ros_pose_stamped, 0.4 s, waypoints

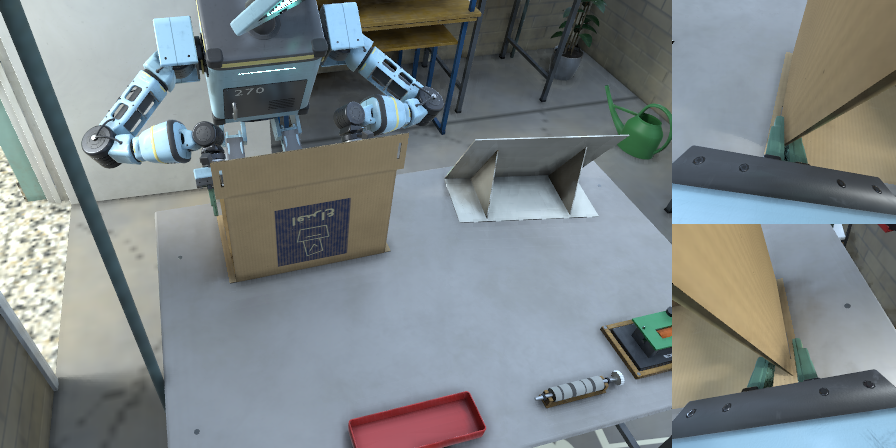R 519 -198 62, 74 1 -67, 2 -100 0, 25. L 512 202 59, 73 1 -69, 1 -100 0, 3. Base. Camera 1626 -222 1108, -67 21 -71, 27 96 3
right_pose: {position: {x: 0.5186, y: -0.1985, z: 0.0620}, orientation: {x: -0.915, y: -0.008, z: -0.404, w: 0.004}}
right_gripper: {position: 0.0249}
left_pose: {position: {x: 0.5121, y: 0.2019, z: 0.0594}, orientation: {x: -0.918, y: -0.006, z: -0.397, w: 0.003}}
left_gripper: {position: 0.0026}
base: {forward: 0.0000, left: 0.0000, turn_left: 0.000}

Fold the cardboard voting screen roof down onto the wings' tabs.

right_pose: {position: {x: 0.5178, y: -0.1980, z: 0.0719}, orientation: {x: -0.919, y: -0.008, z: -0.395, w: 0.004}}
right_gripper: {position: 0.0346}
left_pose: {position: {x: 0.5135, y: 0.2018, z: 0.0542}, orientation: {x: -0.923, y: -0.006, z: -0.385, w: 0.004}}
left_gripper: {position: 0.0000}
base: {forward: 0.0001, left: -0.0001, turn_left: 0.000}
